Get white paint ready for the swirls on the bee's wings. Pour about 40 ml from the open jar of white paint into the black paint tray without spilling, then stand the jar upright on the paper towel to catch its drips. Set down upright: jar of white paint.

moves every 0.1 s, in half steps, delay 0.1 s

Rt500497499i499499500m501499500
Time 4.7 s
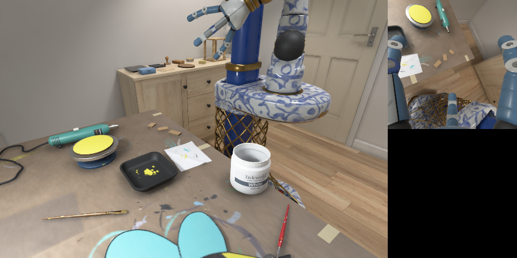C526 R505509423421559516518497598142t500418647i571541647m429541647e592437476

Rt500484491i499499499m504497501
Rt500477485i498499499m516491505
Rt500478485i497499500m516491505
Rt500485487i495497500m514492503
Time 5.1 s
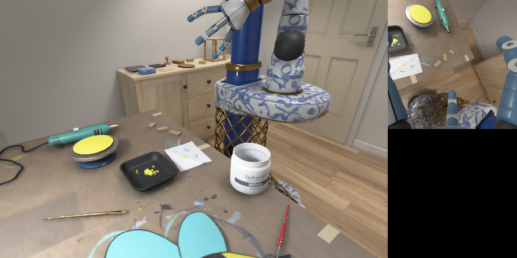C526 R505509423421559516518497598142t500400636i569539646m438535650e592437476

Rt500492493i495497501m509495501
Ri495497500m506497499
Ri494497500m506497499
Ri495497500m506497499
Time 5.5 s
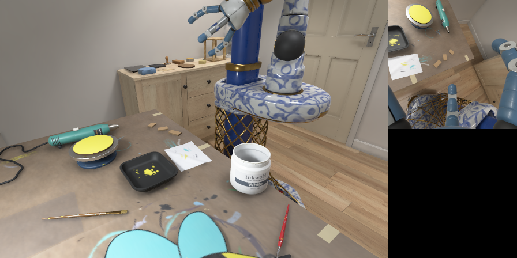C526 R505509423421559516518497598142t500389626i562536647m451529651e592437476

Rm506496499
Rm506496499
Rm505497498
Rm505497498
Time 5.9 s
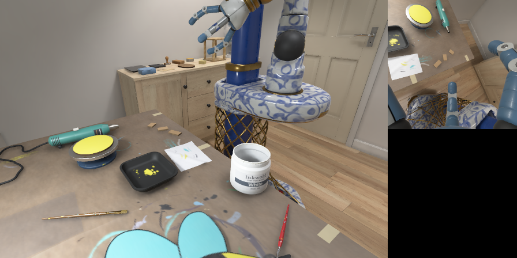C526 R505509423421559516518497598135t500389626i559534647m459524649e592437476

Rm505497498
R506508491500498500500m504498498
R515518476500494500500
R527532458500490500500
R539544443501486502500
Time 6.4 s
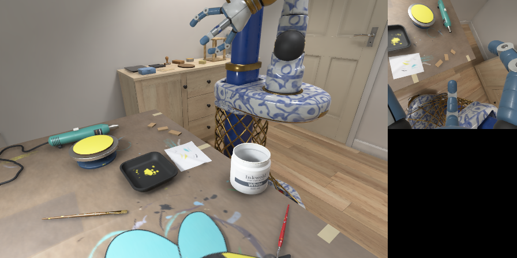C526 R507511421421559515516497599131t500389626i559534647m464521647e592437475

R545552437503484501500
R548554435502480499500
R548554435500478500500
R548554435500478500500
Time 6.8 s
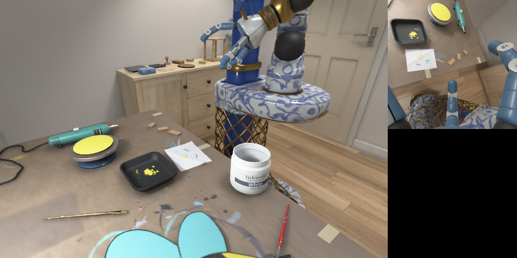C526 R516522407419558506504495600131t500389626i559534647m464521647e589436464

R549556436502478499500
R549558436502476499500
R547558438500474500500
R546560439500474500500
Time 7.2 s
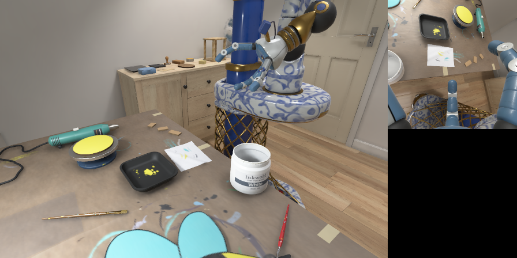C526 R527535392419558493487494599131t500389626i559534647m464521647e587437450

R543562438500474500500
R538562441500476500500
R529560450502478499500
R519556459500482500500
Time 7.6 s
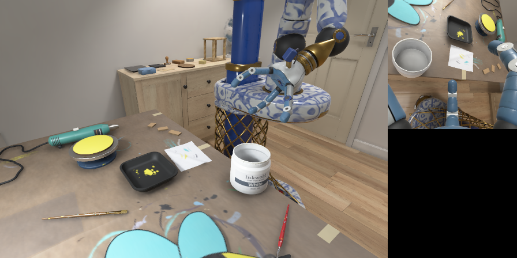C526 R537549378421557478469493595131t500389626i559534647m464521647e586442433

R507546471500488500500
R498536482500492500500
R494524492e487514477
R498508497499498498500
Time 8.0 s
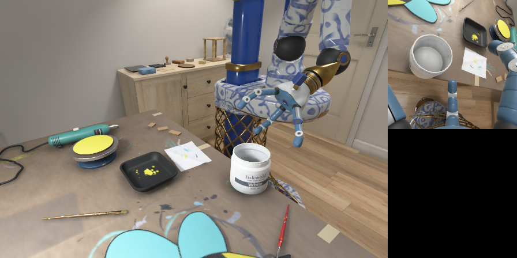C526 R539559371423557471460492591131t500389626i559534647m464521647e586448421

R498500501
hold
hold
R498512501
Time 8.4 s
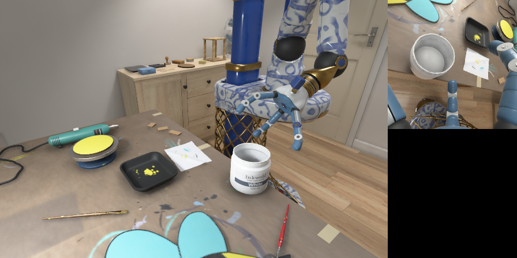C526 R539561371424557470459493591131t500389626i559534647m464521647e584449420

R496534505
R492554503
R489566502
R486568500
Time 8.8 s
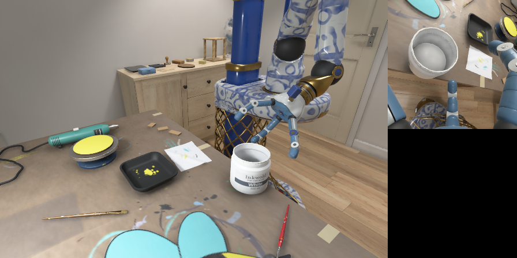C526 R538568372424557470459493591131t500389626i559534647m464521647e583454413

R485562495
R487550494
R488540493
R490528492
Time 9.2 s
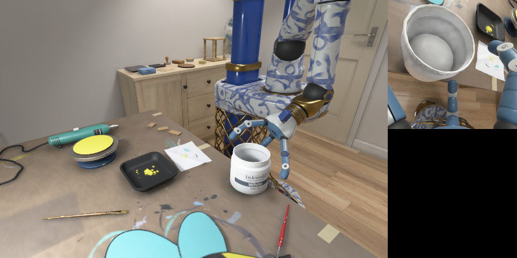C526 R535581371424557471459493591131t500389626i559534647m464521647e581465401

R493518493
R497510495
hold
hold
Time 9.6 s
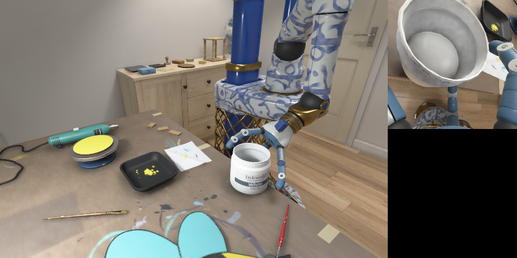C526 R533586369424557470459493591131t500389626i559534647m464521647e580469398

Rt500501501m502499500
Rt500511510i484491501m508495502
Rt500521516i483490502m507496503
Ri489494503m507496502
Rt500524513i492495503m499500498
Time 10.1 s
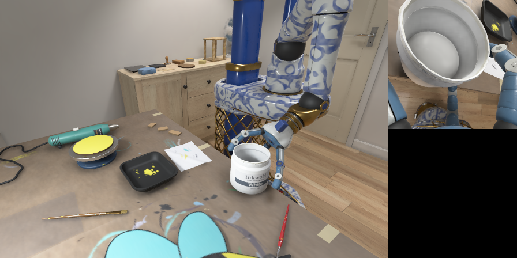C526 R533586369424557470459493591112t500399636i548527648m469518649e580469398

Rt500521509i491495502m512493498
Rt500517506i489494501m507496502
Rt500520506i488492501m507495502
R498500501t500527506i488490500m505492502
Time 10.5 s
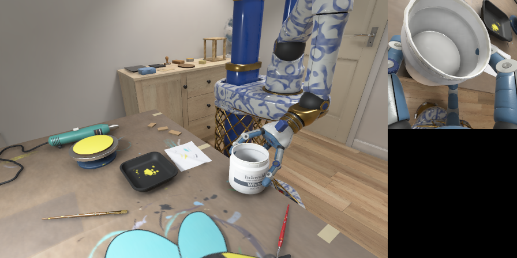C526 R533586369424558470459493591093t500418647i542526651m472519650e580469398

Rt500529506m504489501
Rt500530505m504486500
Rt500530505i489486499
Rt500530504
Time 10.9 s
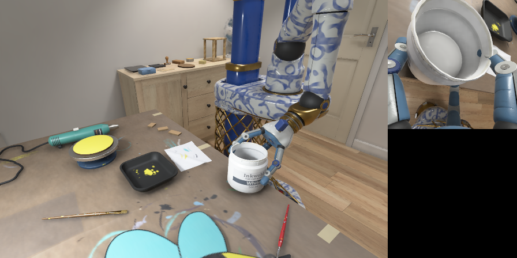C526 R533586369424558470459493591092t500424648i541530652m472521653e580469398

R498500501
R497486502
R494470502e493474522
R487450502498500494500
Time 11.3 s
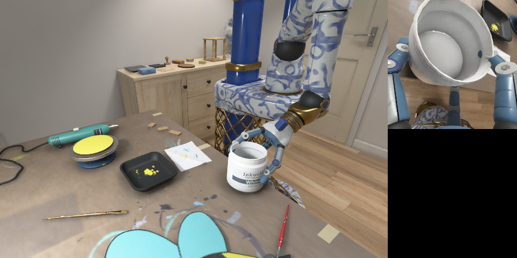C526 R533585370424558470459493591092t500426649i540532652m471523654e580468399

R475438502495498484500
R462440504493496478500
R450450504494496473500
R441460505493498471500
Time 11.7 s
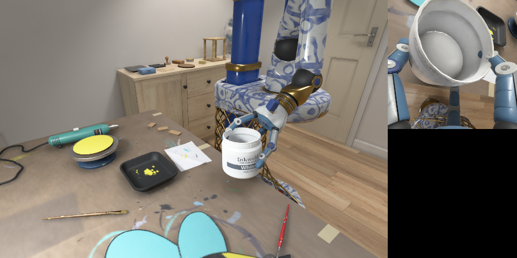C526 R528573370431565468457500590092t500426649i540533652m471523654e575455413

R436468509492498469500
R429476508492496469500
R426482508492496469500
R423490510492496469500
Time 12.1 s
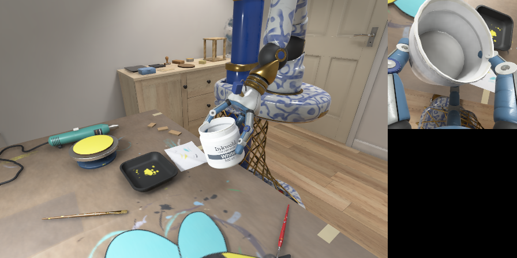C526 R515567371449577463457514589092t500426649i540533652m471523654e567447428

R421496511492496469500
R420500510490498471500
R422504508490498471500
R425508509490496471500
